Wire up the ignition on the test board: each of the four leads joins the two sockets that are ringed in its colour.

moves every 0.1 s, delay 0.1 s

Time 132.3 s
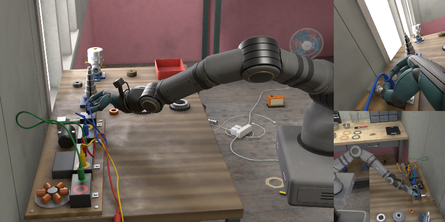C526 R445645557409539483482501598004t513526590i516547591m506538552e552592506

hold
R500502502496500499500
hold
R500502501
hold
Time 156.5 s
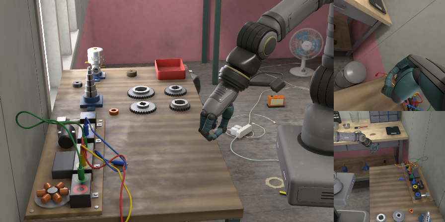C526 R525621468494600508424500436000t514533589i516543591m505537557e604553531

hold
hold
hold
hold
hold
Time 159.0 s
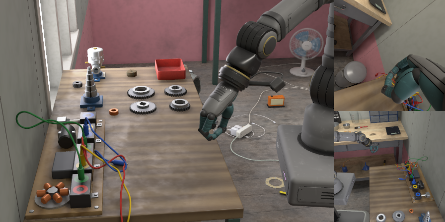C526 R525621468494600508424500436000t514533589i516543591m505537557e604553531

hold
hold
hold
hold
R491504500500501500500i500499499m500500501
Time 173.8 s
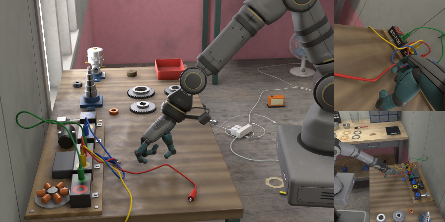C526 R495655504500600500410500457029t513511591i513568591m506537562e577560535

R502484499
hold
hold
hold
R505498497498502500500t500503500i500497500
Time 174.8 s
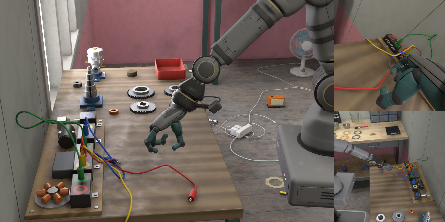C526 R501648500500600491405497469021t513516591i514562591m506537562e586557532

R519497488488517499500t500497500i500499500
R519497488488517499500t500502499i501496499m500500499
R519498487488518499500i500499500m500500501
R519498487487517499500t500502499i500497499m499500500
R516499488489514499500t500505499i500495499m500500498
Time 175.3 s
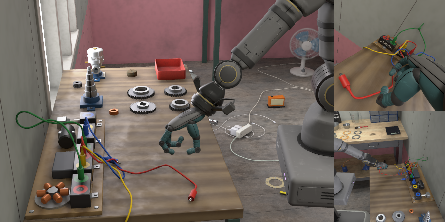C526 R509646493496596473400495496017t514518590i514558591m506537562e594554529

R513501491491512499500t501501501i500502501m500499500
R511502493493511499500t500501501m500500501
R511503494493511499500
R513507492492513499500
R513511492491514499500
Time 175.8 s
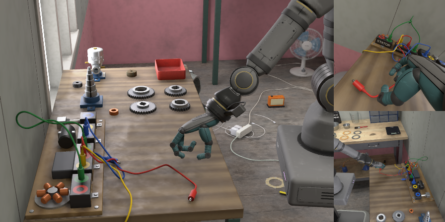C526 R515647489491592461401497515016t514520591i514559592m505537562e600554528

R510514493492513499500
R506513496494509499500
R503509498
R501504500498502500500
hold
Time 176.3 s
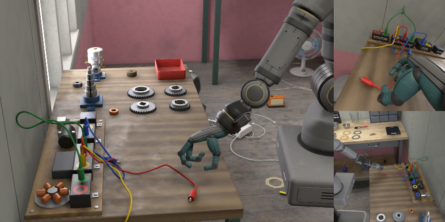C526 R519652486486588454405500530016t514520591i514560592m505537563e598554527

hold
hold
hold
R497503494502500499500
R494507487504501499500
R493513480507502498500
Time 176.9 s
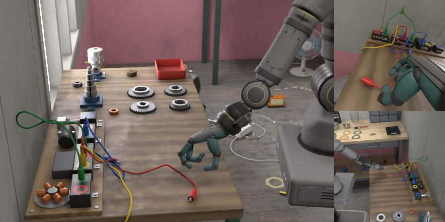C526 R518652486486588454405500530016t514520591i514560592m505537563e597554527

R493518478508503497500
R495521481508503497500
R496521486506502498500t501503500i500497500
R498517492504501499500t501505500i500495500
R499512496
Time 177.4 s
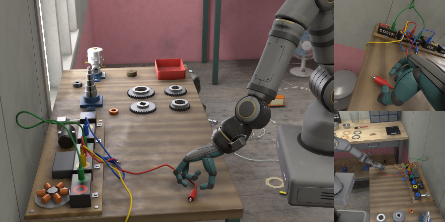C526 R516660477487593465406500533015t514520591i514559592m505537563e583558524

R499507499i500495500
Ri501495500
Rt500501500i501495500
Rt500502500i501494500
Rt500503500i501495500
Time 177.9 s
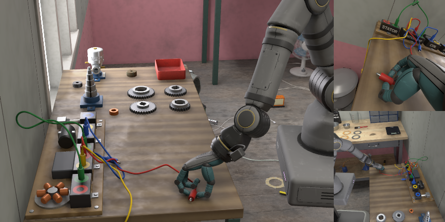C526 R516663476488593466406500534007t515525591i515552592m505537563e579560523

Rt500500499i500499499
Rt500502498i500497497m500500499
Rt501506496i501493495m500500497
Rt501509496i502491495
Rm500500497
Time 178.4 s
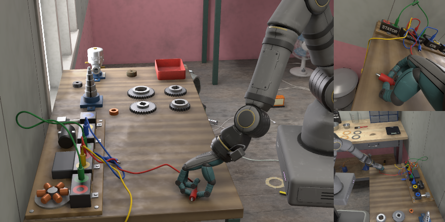C526 R516663476488593466406500534005t515526590i515549591m505537562e579560523

R500498501t501509496i501491496m500500497
R499491501t501510496
R498481501m500500497
R495472500503498501500
R492468499507495502500
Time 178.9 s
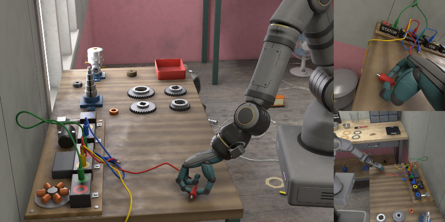C526 R515661476488593466406500534003t515527590i515548591m505537557e581559524

R489469498511491503500m500500498
R487471498515488505500
R485475498517487506500
R483477497518486506500m500501498
R481479496518486506500
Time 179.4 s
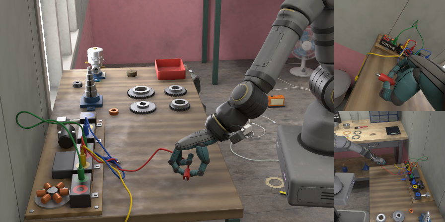C526 R511648476486597481403490520003t515527590i515548591m505537554e588556525

R479481496518486506500
R478483496518486506500
R477485495518486506500
R477486495518486506500
R476488495518486506500
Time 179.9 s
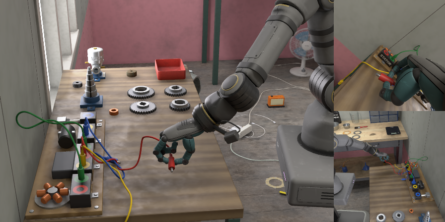C526 R501640474479598504402479495003t515527590i515548591m505538553e584557524

R475490495518486506500
R474491495518486506500
R474493495518486506500
R474494495518485506500
R474495495518486506500
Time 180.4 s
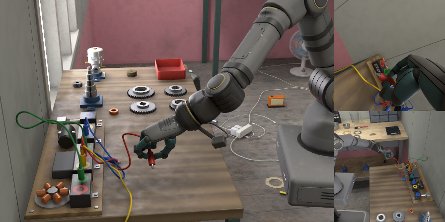C526 R490635472467591525409476468003t515527590i515548591m505538553e577561522

R474496495518486506500
R474497495517486506500
R473499495517485506500
R473501496517486506500
R473502497518486506500
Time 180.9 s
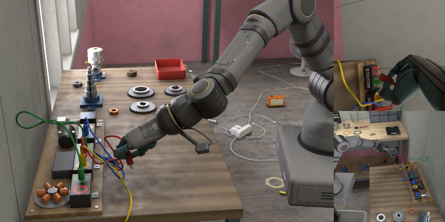C526 R479633470454580539419480445003t515527590i515548591m505538553e570566519

R474504496518486506500
R474505497518486506500
R475508498518486506500
R476510499517485506500
R477513501517486506500
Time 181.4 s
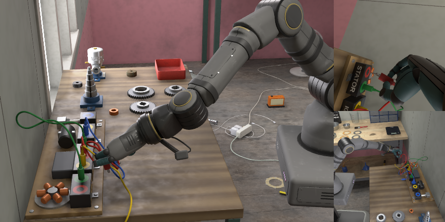C526 R466635469437561548436494423003t515527590i515548591m505538553e563572516

R479515502515487506500
R482517504511491504500
R485516505507494502500
R491511504
R496505502501499501500
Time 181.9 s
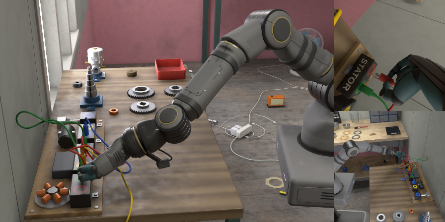C526 R457641469425547547449506414003t515527590i515548591m505538553e557578515

hold
R500500501
hold
hold
R499501499
R498502497
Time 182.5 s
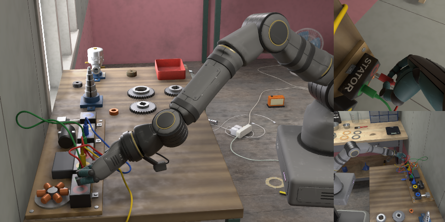C526 R455643470424546547451507413003t515527590i515548591m505538553e556579515

R497504496
R496504497
R496504499
R496504500
R495502500
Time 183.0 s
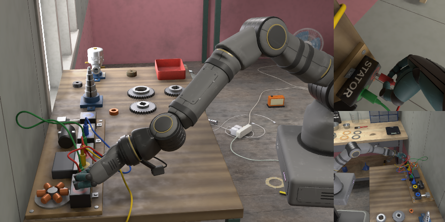C526 R454644468424546547451507413003t515527590i515548591m505538553e555582513

R494501500
R493501500
R493501501
R496501502499500501500
R501502503498500503500
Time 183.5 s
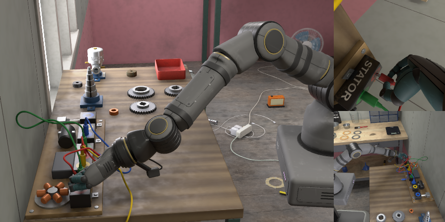C526 R452646468424546547451507413003t514527590i515548591m505538553e554584513

R505503504496500505500
R506503504495500507500
R504503503496500506500
hold
hold
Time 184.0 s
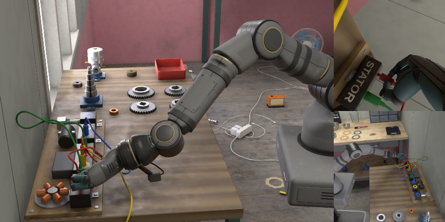C526 R453646469421542545450499413003t514528590i515548591m505538553e553584514

hold
hold
R501504502t502513494i503486492
R501506502t503516491i504484489
R501507502t503517491i504483489
R500508503
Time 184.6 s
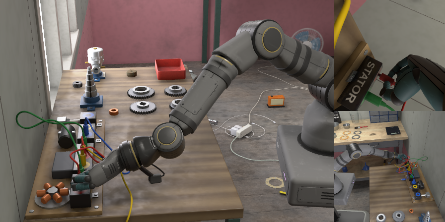C526 R453646469421542544450498413003t515528590i515548591m505538553e553584514

R500510503
R500511503
hold
hold
hold
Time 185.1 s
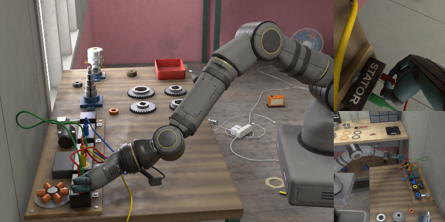C526 R453648469421542544450497413002t514529589i515549592m505538553e553585514

R501503501
R501500501
R501498501
R501498501
R501498501
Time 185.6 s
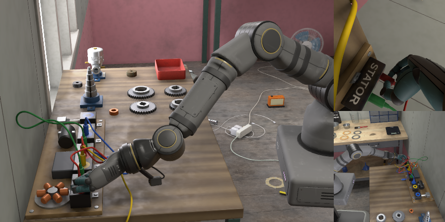C526 R453648469421542544450498413002t515529589i515548592m505538553e553584514

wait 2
Rt501508497i502490495
Rt499500500i500499500
Rt500499500i500501500
Rt500499499i500501499
Rt500498499i500501499
Rt500497499i500502499
Rt500497500i500502499
Rt500499501i500502500
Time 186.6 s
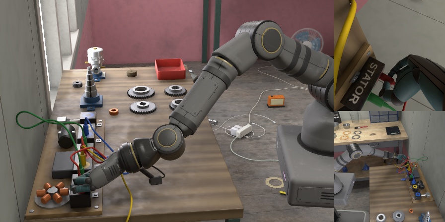C526 R453647469421542545450498413007t515525589i515551592m505538553e553584514

R504498499t500498501i499505500m500499503
R511494496m500499506
R518490493499501500500t499498500m500498506
R521487493498503499500m500500506
R520487495495506497500m500500504e509487500
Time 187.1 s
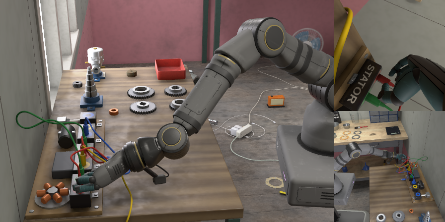C526 R456646467421542544450498413012t515522590i514557592m505537558e555582514

R518488496491510494500e508490500
R516490498488514492500
R516490498487516491500t500500501m500500501
R516490499487516490500
R516490499486517490500
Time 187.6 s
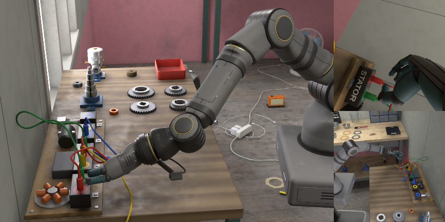C526 R464641465432554550437492423013t514522590i514557592m505537562e559577514

R516491499486517490500t500503500i500497500
R516492499486517490500t501505498i501495498m500500499
R516493499486516491500t500502500i500498500m500500501
R516495499486516491500t500502499i500497499m500501500
R516499497486516491500t501508497i501492497m500500498
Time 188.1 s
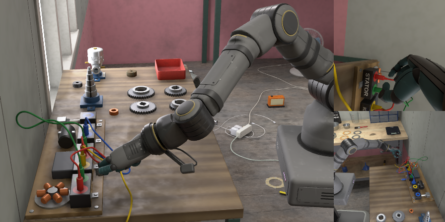C526 R472639465453572551420489441008t514525590i515554591m505536562e561575514

R515505497487517490500t500501500i500500501m499500500
R511510497487517490500t501505498i501495498m500500499
R508514498486517490500t500497502i499503502m500500502
R505517499486516491500
R503517501486516491500m500500501
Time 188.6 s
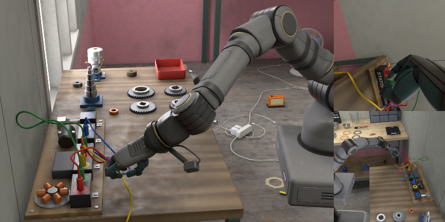C526 R479641463479588542405492468001t515530589i515550590m505537561e560576513

R501518501488515492500
R501516501490512493500
R500513501493508495500
R500507501
hold
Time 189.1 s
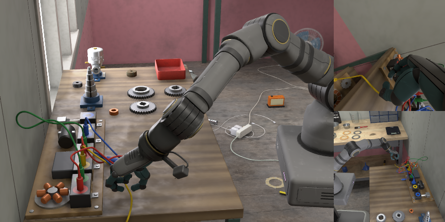C526 R481649462497596529401500489006t515527590i515552592m505537562e556581513

R500500501
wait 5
R501499502
hold
hold
hold
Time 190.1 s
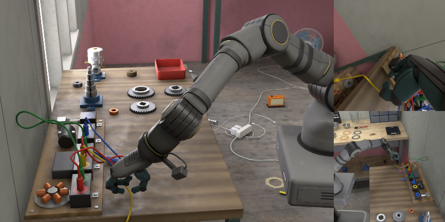C526 R481650462498596528400500490006t515527590i515552592m505537562e556581513

R500505500500502500500
R501512499501504500500
R502519499503507500500
R502523500503508500500
R502522503503508501500
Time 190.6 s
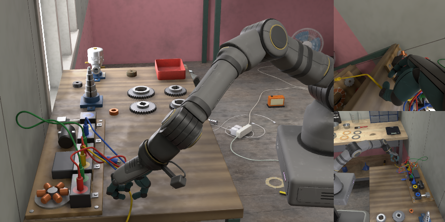C526 R481654462499596530400501496006t515527590i515552592m505537562e555583511

R501520504502506501500
R501515505502504500500
R500511504501502500500
R500507503
hold
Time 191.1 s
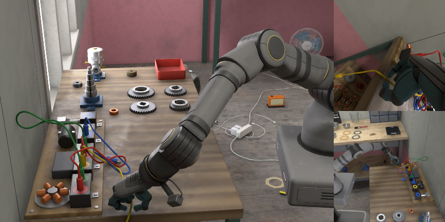C526 R482662463501595532400500503006t515527590i515552592m505537562e553588507

hold
hold
Rt500506500i501495500
hold
Ri501495500
Rt500503500i500495500
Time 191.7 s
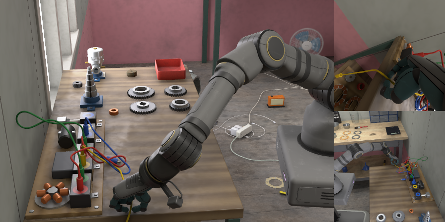C526 R482663463501595532400500503000t515531591i516549592m505537562e553588507

Rt500502500i500495500
Rt500503500i501495500
Rt500504500i501495499
Rt500505499i500497499
Rt500503498i500496498
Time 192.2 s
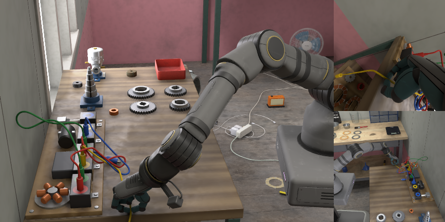C526 R482663463501595532400500503000t515532592i516545593m505536562e553588507

Rt501507495i501492495m500500498
Rt502510493i503489493m500500497
hold
Rm500500497
Ri502490494
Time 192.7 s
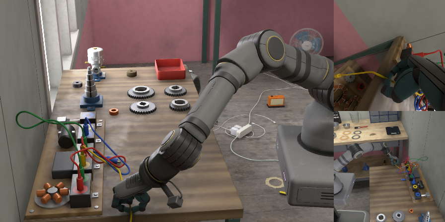C526 R482663463501595532400500503000t515533591i516544592m505537560e553588507

Rm500500497
hold
Rm500500497
hold
Rm500500498
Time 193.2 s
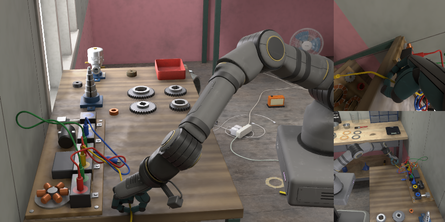C526 R482663463501595532400500503000t515533591i516544592m505537556e553588507

Rm500501498
hold
hold
hold
Rm500500499
R501496501
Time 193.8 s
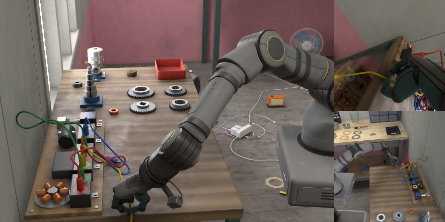C526 R482663463501595532400500503000t515533591i516544592m505538553e553588507

R502489500
R503480500
R505474500
R506468502499500500500
R506464504
